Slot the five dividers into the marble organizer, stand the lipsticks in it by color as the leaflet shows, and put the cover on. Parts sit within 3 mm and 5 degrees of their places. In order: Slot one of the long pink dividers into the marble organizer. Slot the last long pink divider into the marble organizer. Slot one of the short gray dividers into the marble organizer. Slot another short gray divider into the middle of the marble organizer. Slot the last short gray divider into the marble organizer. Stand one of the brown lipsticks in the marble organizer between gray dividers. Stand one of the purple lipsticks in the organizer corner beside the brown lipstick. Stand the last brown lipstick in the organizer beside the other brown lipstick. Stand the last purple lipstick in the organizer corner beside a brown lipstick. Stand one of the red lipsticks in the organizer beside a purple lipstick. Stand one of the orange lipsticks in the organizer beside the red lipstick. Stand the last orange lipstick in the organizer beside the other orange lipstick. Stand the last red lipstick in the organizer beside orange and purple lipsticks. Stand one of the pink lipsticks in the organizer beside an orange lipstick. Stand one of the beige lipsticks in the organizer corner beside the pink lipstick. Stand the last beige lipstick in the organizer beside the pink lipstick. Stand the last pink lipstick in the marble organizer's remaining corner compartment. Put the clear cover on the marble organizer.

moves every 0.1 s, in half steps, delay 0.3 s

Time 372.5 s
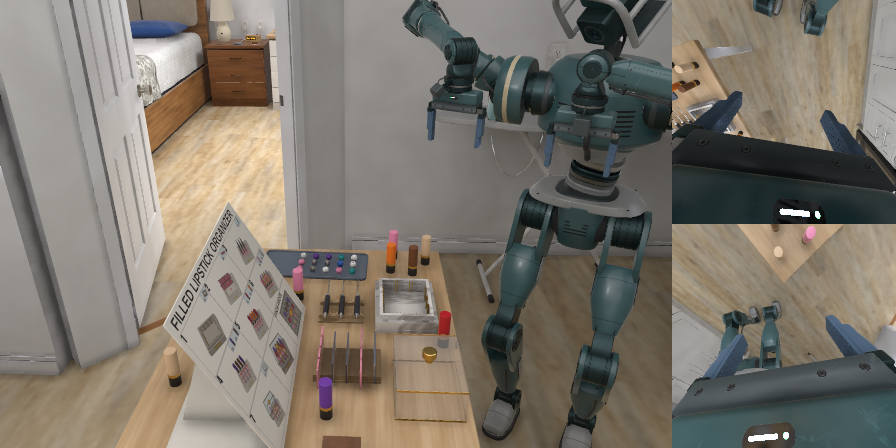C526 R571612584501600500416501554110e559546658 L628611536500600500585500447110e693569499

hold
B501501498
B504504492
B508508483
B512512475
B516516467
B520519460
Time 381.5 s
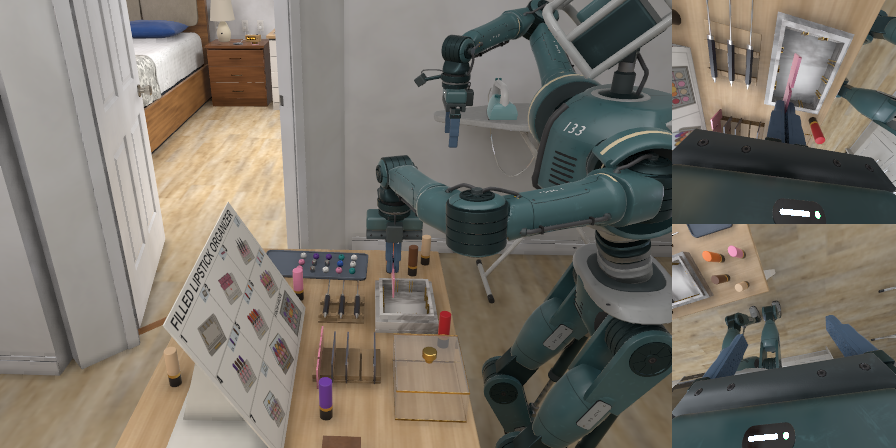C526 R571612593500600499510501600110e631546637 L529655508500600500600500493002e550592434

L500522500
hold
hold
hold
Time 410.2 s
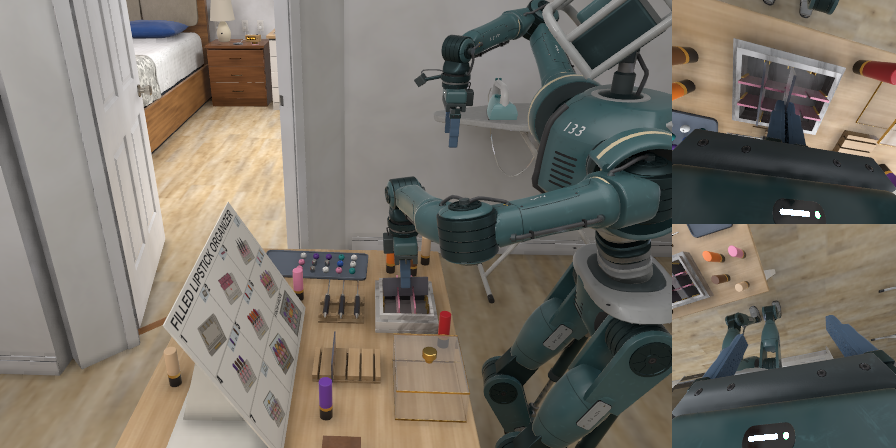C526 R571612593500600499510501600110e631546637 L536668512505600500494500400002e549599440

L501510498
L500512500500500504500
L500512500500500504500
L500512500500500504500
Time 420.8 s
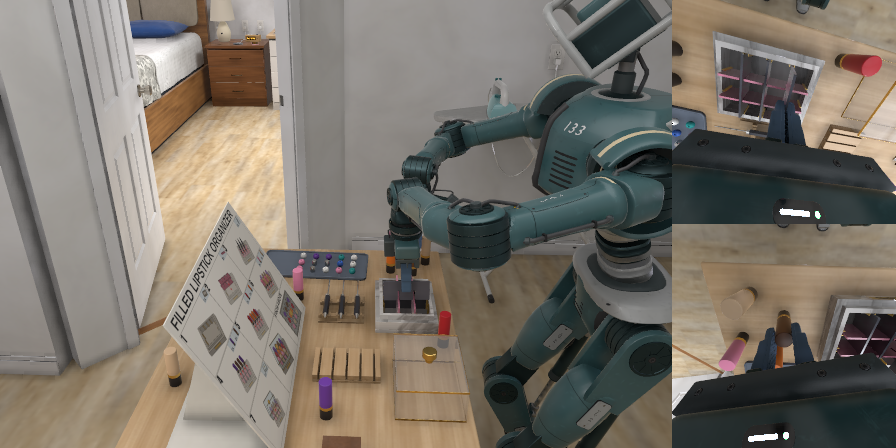C526 R546671550500600500520500402022e578620618 L535665504504600500494500400002e551596432

L500510500
L498508499
L498508499
L500510500501500503500
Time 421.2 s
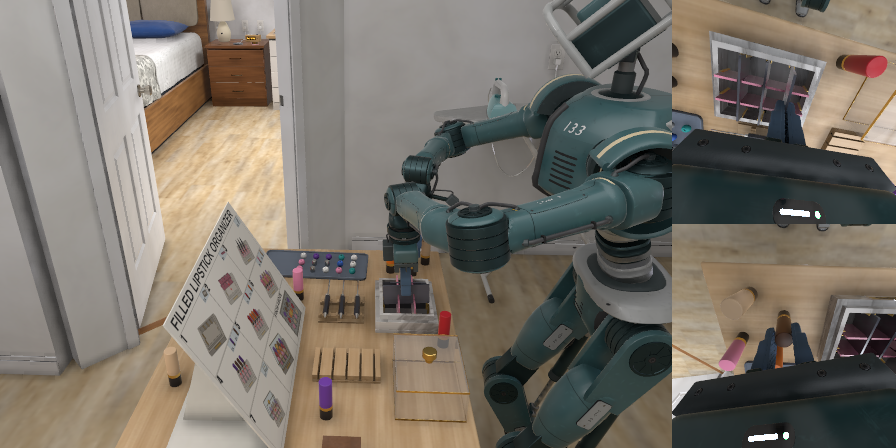C526 R546671550500600500520500402022e578620618 L535667504506600500494500400002e551598432

L502512501500500504500
L502512501500500506500
L502512501500500506500
L502510501500500504500
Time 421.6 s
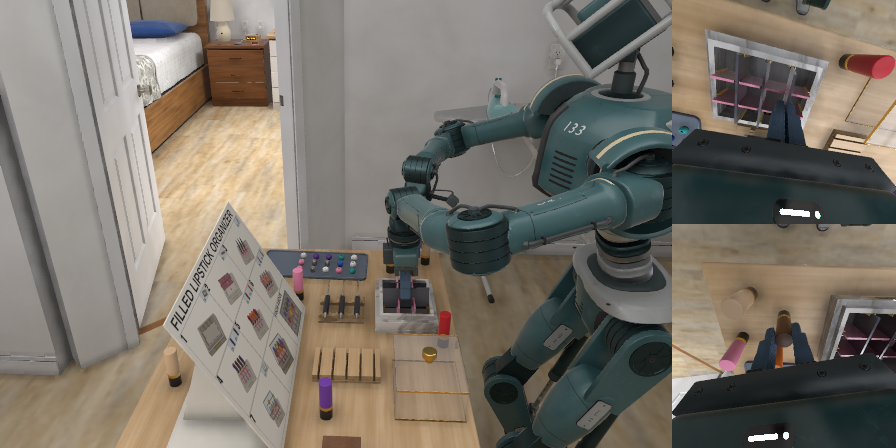C526 R546671550500600500520500402022e578620618 L535669504504600500494501400002e551599432

L500510500501500503500
L500512500
L500512500
L500510500
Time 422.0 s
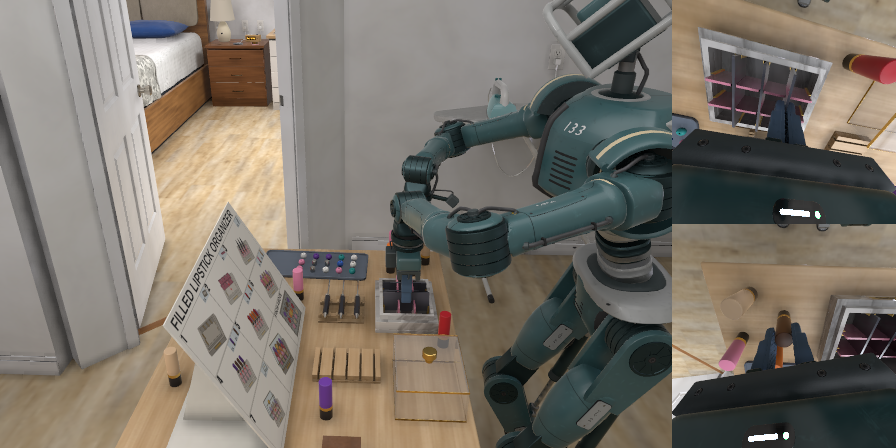C526 R546671550500600500520500402022e578620618 L535672504500600500494500400002e551600432

L500510500
L500510500
L500508500
hold
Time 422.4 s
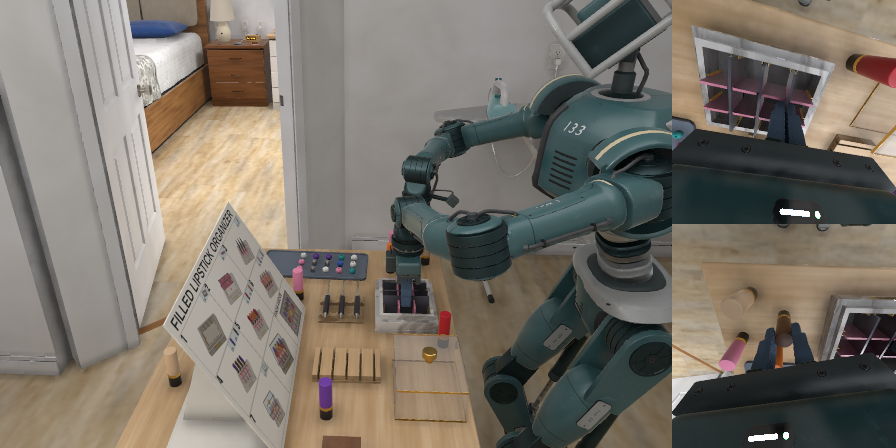C526 R546671550500600500520500402022e578620618 L535674504500600500494500400002e551601432

L500502500
hold
hold
L500500500500500500514
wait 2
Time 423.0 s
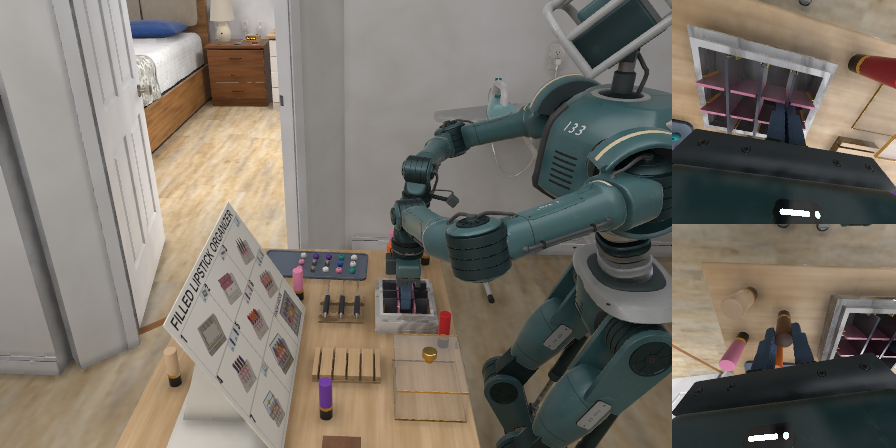C526 R546671550500600500520500402022e578620618 L535676504500600500494500400002e551602433

hold
R500492500 L500494500
R500472500 L500476500
R499446497500502500500 L498450495500498500500
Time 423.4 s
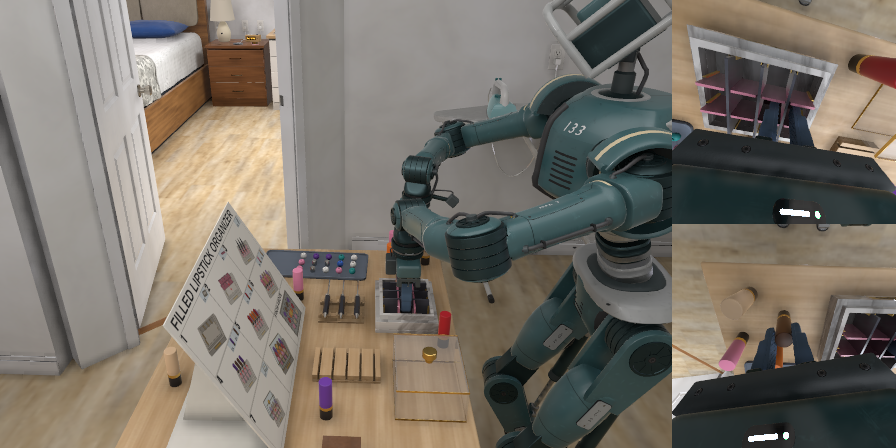C526 R546671550500600500520500402022e578620618 L535676504500600500494500400016e551602433

R496416488500508500500 L491424485500496500500
R490400472500522500500e460438477 L478416465500490500526
R480408449501546498500e447418461 L461430438500476500500
R473430430501564498500e445422440 L448454416500462500500
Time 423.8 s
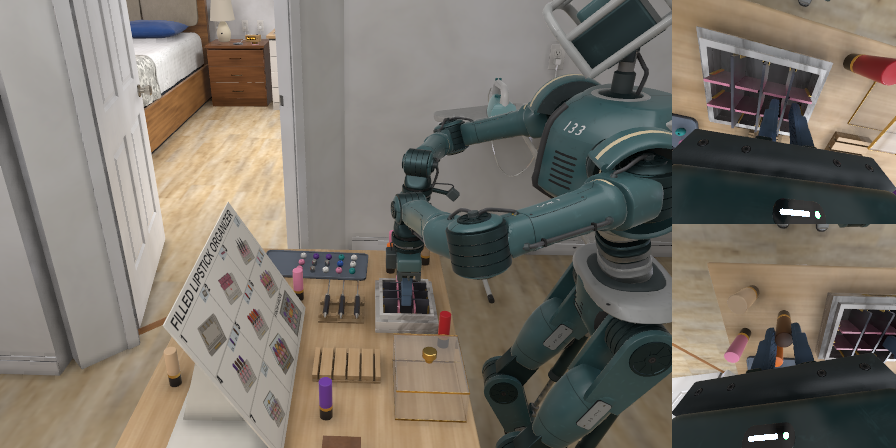C526 R545665550500600500519500402022e577617618 L535670504500600500495500400016e551599431

R467458422500572500500e454456429 L442478405500454500500
R466480419499576502500e462486419 L442494400498448499500
R466494415499576502500e468494415 L440498399498444499500
R463500411499574502500e474498411 L440500399500440500500
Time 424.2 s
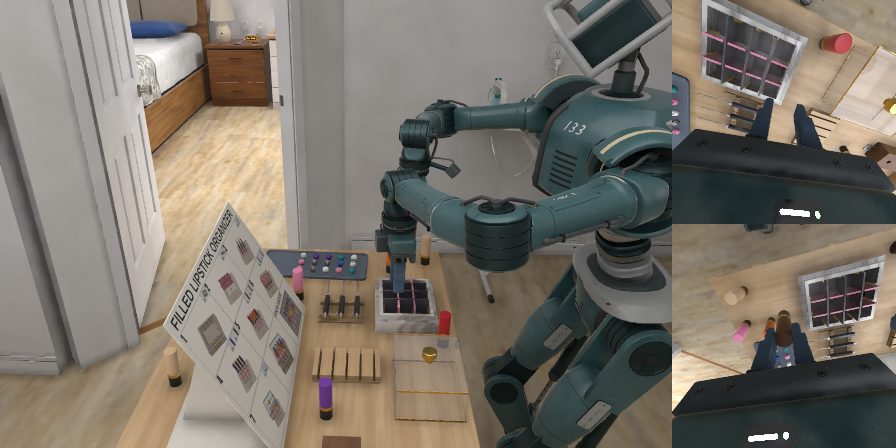C526 R541646539500600500488500401022e567603610 L527655491499600501512501401034e555591421

R462504409497570501500 L440500399500440500500
R466512415497558501500 L440502399498442499500
R475520440500534500500 L439502401498446499500
R485522468500514500500 L439504401497450501500
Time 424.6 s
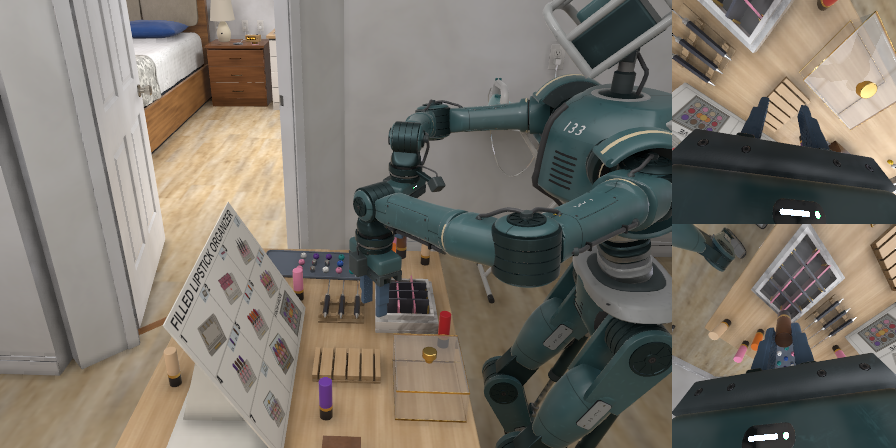C526 R534644521500600501437501422022e559600591 L514654470500600501551500414042e562591412

R494514489 L443506403499458502500
L452512417499468502500e493500506
L466518445497482501500
R500500500 L480520470497494501500
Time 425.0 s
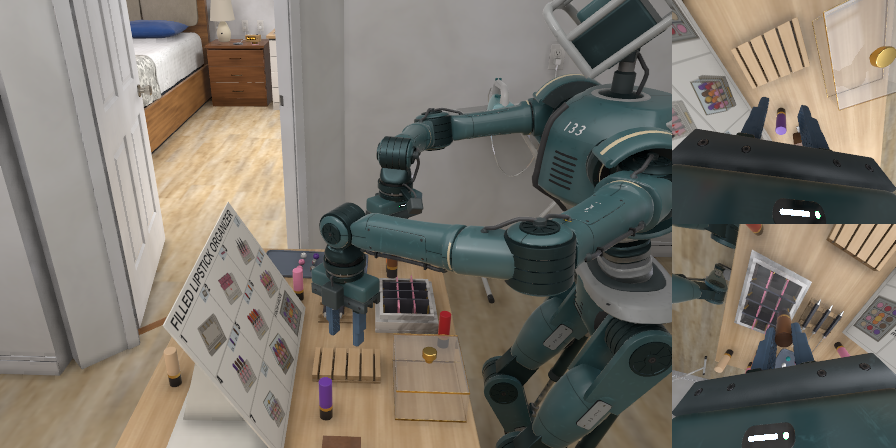C526 R529647508501600501418501443022e557601576 L502655450501600500579500438042e564592409

L491514490500498500500
hold
hold
hold
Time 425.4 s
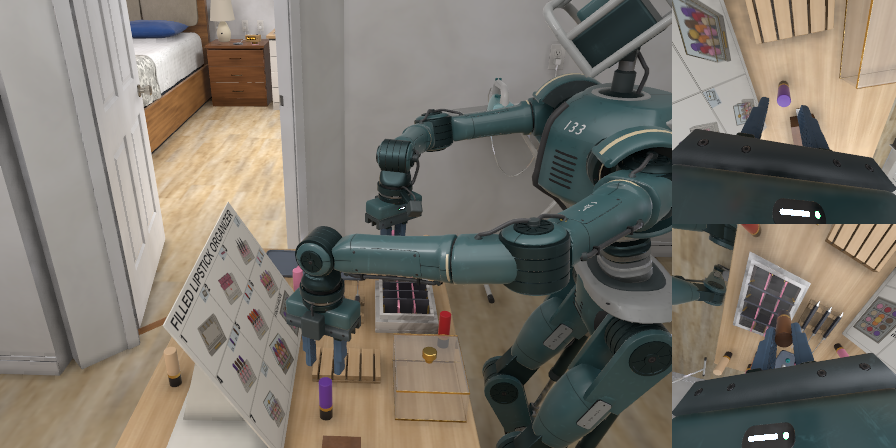C526 R528648507500600500417500444022e558601576 L493658435501600500590499456042e563593410

hold
R500522500 L503512499
R499548502 L503524499
R499572502 L502538501
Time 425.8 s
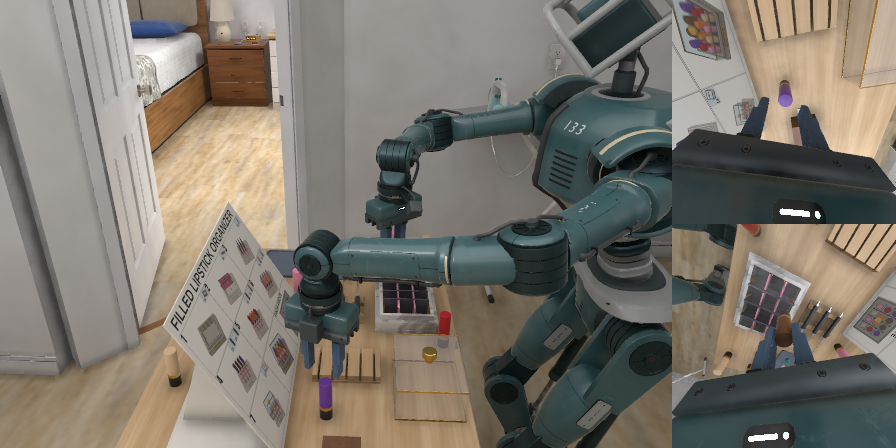C526 R528648507500600500417500444022e557601576 L493659434500600500590500456042e563593410

R500584500 L500544500499502502489
R500572500 L500538500
R500550500 L501526498500500500500
R500528500 L500514500
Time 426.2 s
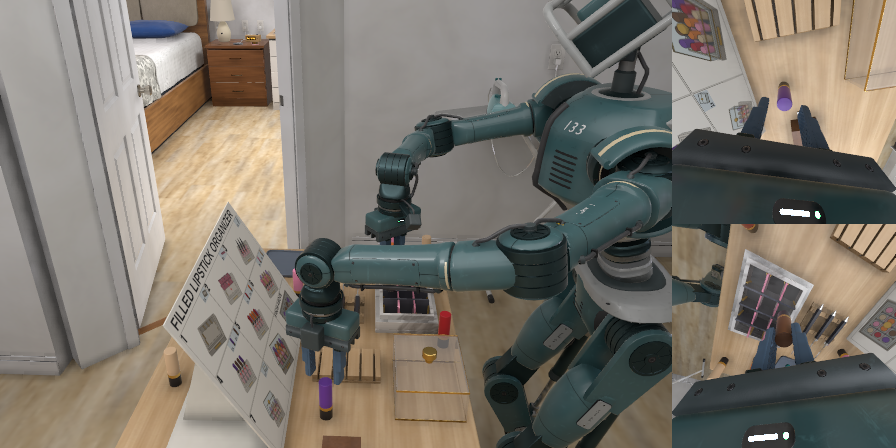C526 R528657507500600500417501444022e558606576 L493663434500600500590500456042e563595411

R500512500
R500502500
R500500500500500500511 L500498500500500500482
hold
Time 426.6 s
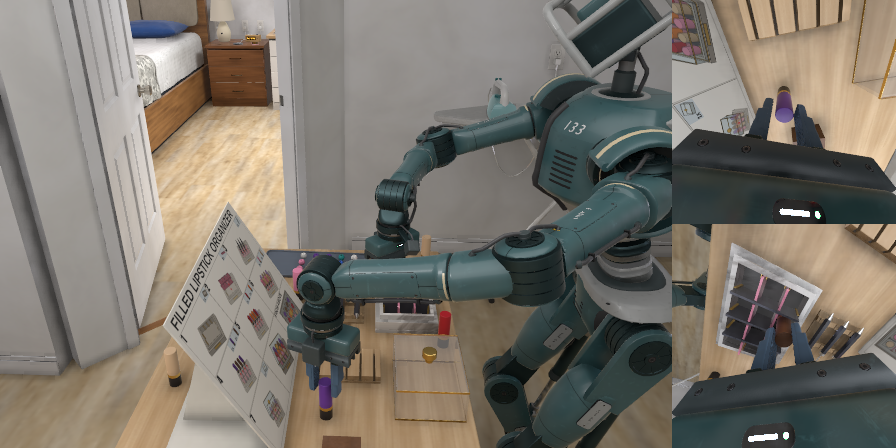C526 R528669507500600500417500444022e560611576 L493670434500600500590500456031e563598411

L500500500
hold
hold
hold
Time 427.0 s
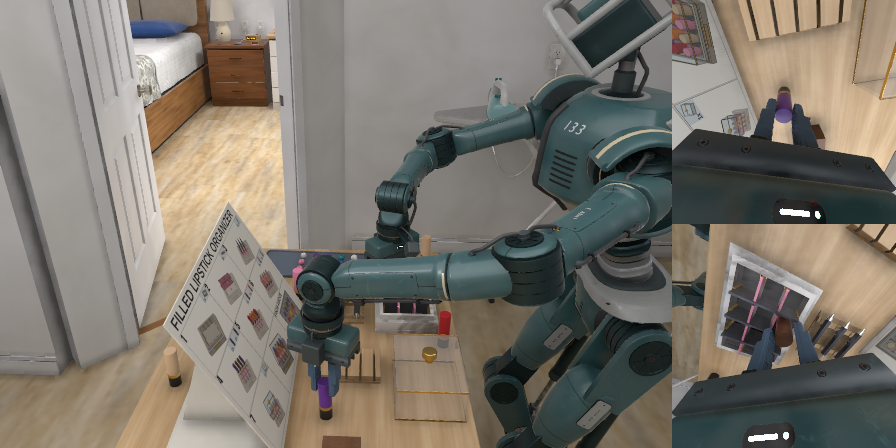C526 R528669507500600500417500444033e560611576 L493669434500600500590500456022e563598412

R500476500
R502452501500498500500
R508432506500490500500
R517426511500478500509
R522440515500456500500
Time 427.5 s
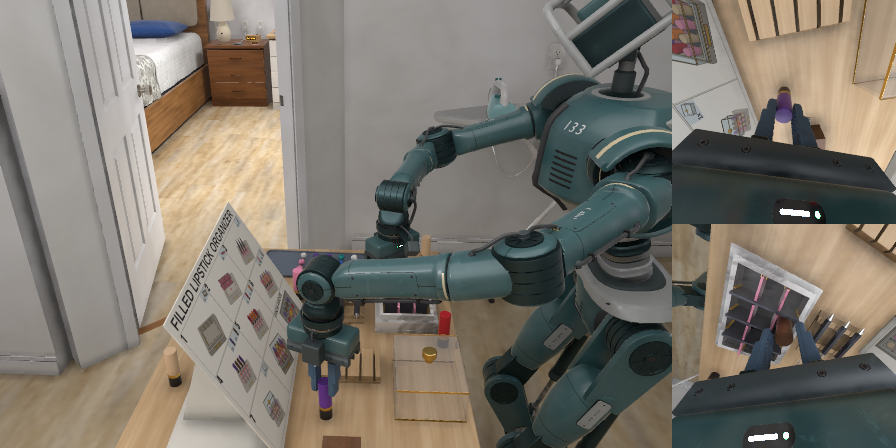C526 R528667507500600500417500444033e560611576 L493669434500600500590500456022e563598412

R524462516500434500500
R524478516501424498500
R524484516501422498500
R522488515500422500500
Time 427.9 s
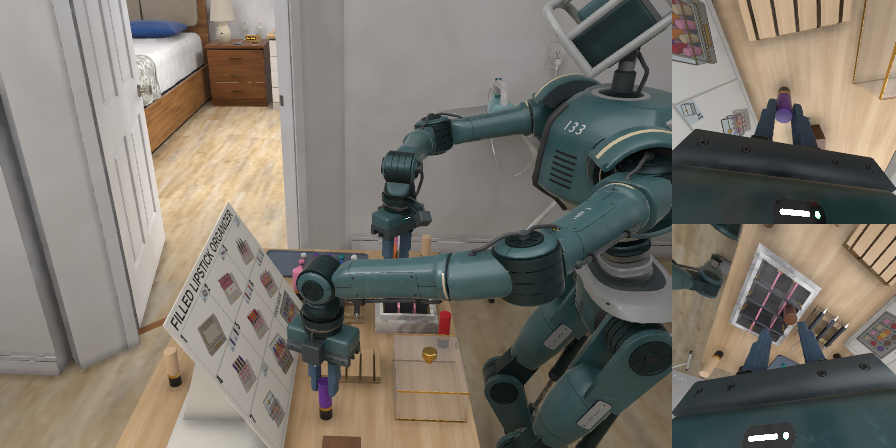C526 R531653509500600500429500429042e558604580 L493669434500600500590500456022e563598412

R522492515500422500500
R522494515500422500500
R522494515500422500500 L500496500
R520496515500422500500 L500476500
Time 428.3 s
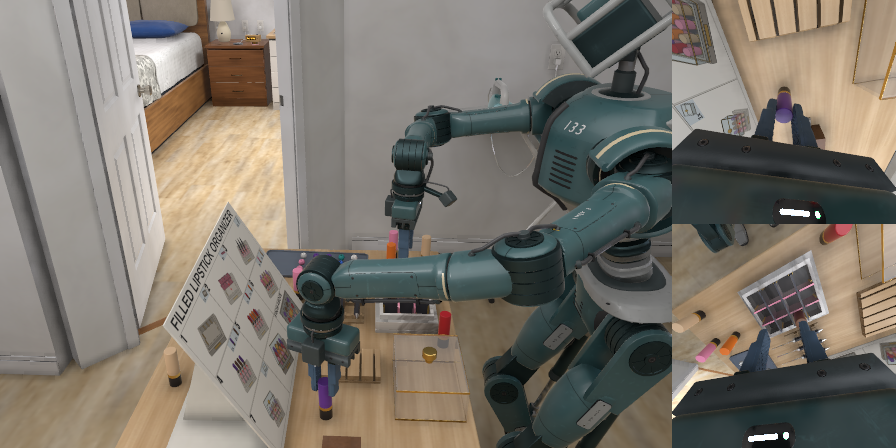C526 R536649513500600500480500402042e558601585 L493669434500600500590500456022e563598411

R521498513501422498500 L501450503
R521498513501422498500 L506418511500498500500
R521498513500422500500 L513396525500496500500
R520498515500422500500 L527402555500490500500
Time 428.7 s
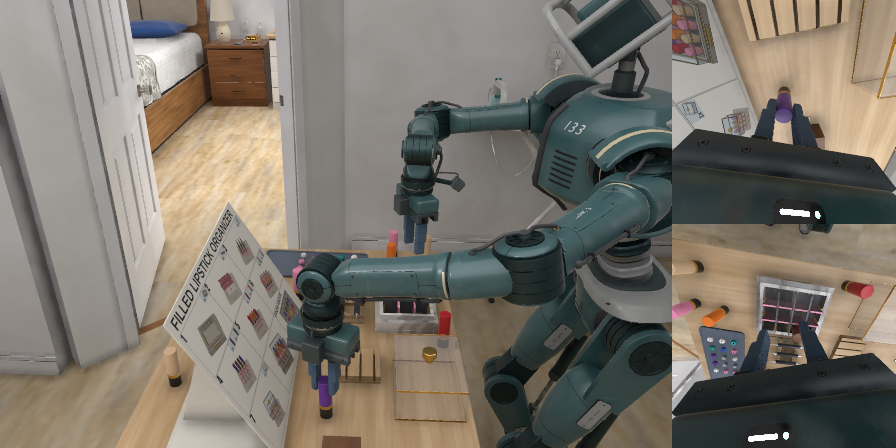C526 R541648516500600500538500407042e559599590 L493667434500600500590500456022e563597411

R520498515500422500500 L540424581500486500500
R518500514500422500500 L549456600501482498500
R520502515500422500500 L556482612501478498500e487486516
R521502513500422500500 L559496615500478500500e482488523
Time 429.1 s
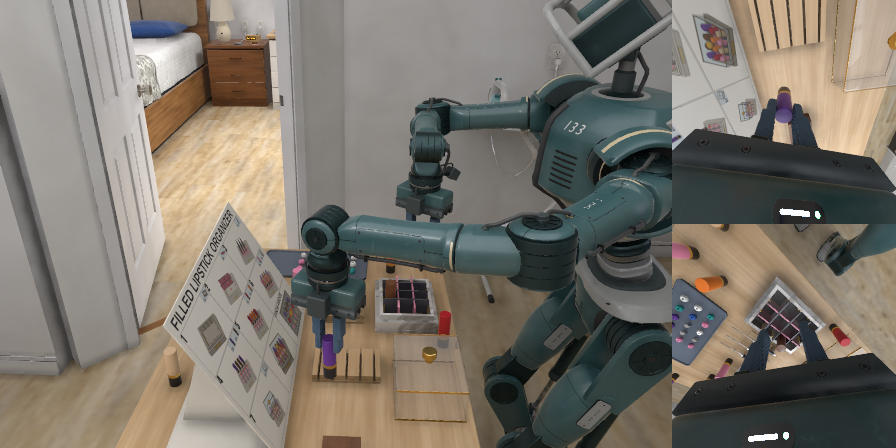C526 R545647519500600500583500444042e560598593 L496648441499600500591501459022e565589408

R521500513502422501500 L559500615500478500500e476492531
R520500515502422501500 L559500613501476498500e471498540
R522500515500422500500 L559500613501478498500e467498549
R522502515500422500500 L558504612502482501500e466496555
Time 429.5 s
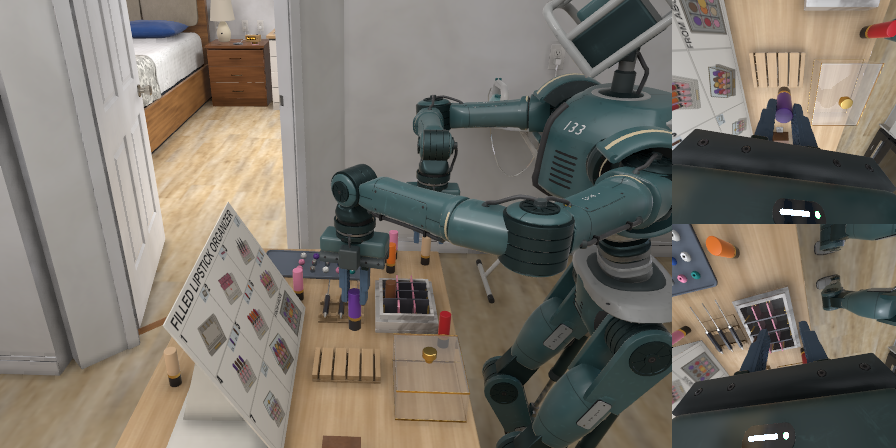C526 R550647522500600500600500500042e561598597 L508642464499600500596501473022e562585411

R524502516501422498500 L553510606502484501500
R524500516501422498500 L540518577
R525502517500422500500 L523524544500496500500
R529506519500422500500 L509516519
